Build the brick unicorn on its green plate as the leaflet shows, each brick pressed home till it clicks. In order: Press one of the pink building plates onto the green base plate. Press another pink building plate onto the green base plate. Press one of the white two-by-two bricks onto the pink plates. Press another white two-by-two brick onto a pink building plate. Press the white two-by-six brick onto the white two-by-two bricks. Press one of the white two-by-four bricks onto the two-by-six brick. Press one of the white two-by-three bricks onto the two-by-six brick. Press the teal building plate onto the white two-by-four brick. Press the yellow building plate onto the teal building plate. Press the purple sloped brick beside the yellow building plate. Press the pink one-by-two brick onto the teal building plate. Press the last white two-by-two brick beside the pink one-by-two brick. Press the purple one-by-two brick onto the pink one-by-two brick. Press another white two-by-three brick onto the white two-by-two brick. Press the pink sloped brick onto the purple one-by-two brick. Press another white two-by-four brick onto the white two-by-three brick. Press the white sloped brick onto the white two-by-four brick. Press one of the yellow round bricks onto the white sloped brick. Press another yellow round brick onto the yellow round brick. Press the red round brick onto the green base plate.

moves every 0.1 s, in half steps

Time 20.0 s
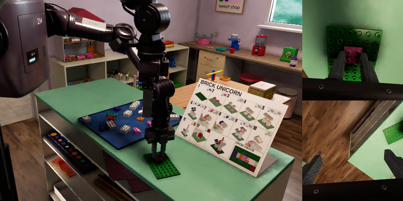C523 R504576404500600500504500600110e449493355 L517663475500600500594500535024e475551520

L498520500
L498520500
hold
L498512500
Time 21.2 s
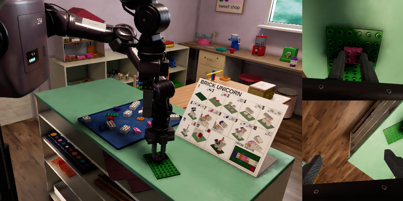C523 R504576404500600500504500600110e449493355 L517664475500600500594500534024e475551520

hold
hold
hold
L496494502500498500500
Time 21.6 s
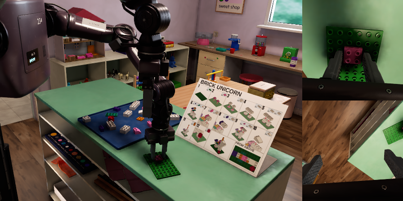C523 R504576404500600500504500600110e449493355 L517664475500600500594500534037e475551520

L496478515500492500500
L496462533500486500500
L490462566500482500500e489472556
L486470595500478500500e481472571
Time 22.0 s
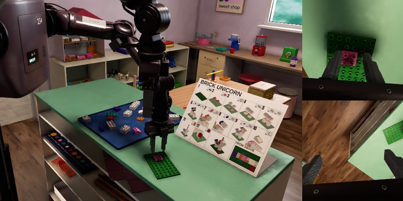C523 R504576404500600500504500600110e449493355 L516658482500600500590500543037e474547528

L485480609500476500500
L486486611500476500500
L486492611500476500500
L485494609500476500500
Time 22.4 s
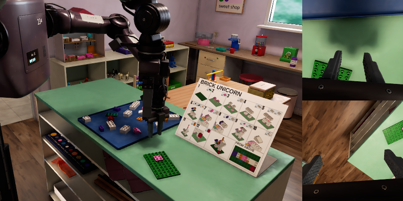C523 R504576405500600500504500600110e449493355 L513655506500600500581500559037e465544546

L483496607500476500500e460492553
L485496609500476500500e460490547
L485494609500476500500e459494543
L485496609500476500500e462496537
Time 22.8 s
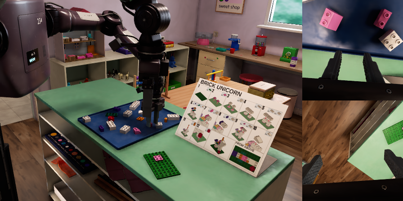C523 R504576405500600500504500600110e449493355 L510654530500600500569500573037e455542558

L485496609500476500500
L485494609502476500500
L483494607502476500500
L485494607500478500500
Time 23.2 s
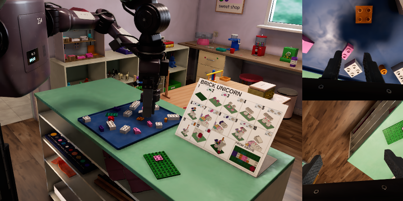C523 R504576405500600500504500600110e449493355 L507653555500600500554500584037e446541565

L485496607500476500500
L485496609502476500500
L485496607502476500500e502500500
L485498605500476500500
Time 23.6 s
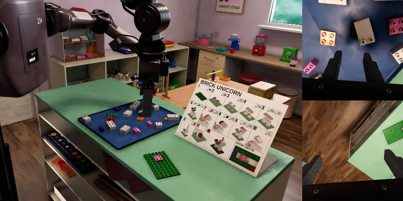C523 R504576405500600500504500600110e449493355 L504653579500600500538500593037e442542568

L488502600500476500500
L487510590502476500500
L490516564502476500500
L491520537500478500500
